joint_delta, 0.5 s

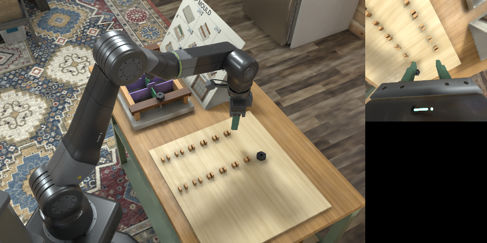R joints 39 42 63 0 75 37, 464 -428 141, 0 0 -100, 97 25 0, 51. Torso joints 348. Base. Camera -395 -523 1084, 63 20 -75, 30 -96 -1

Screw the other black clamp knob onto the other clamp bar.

R589608386497505157500 B500500500
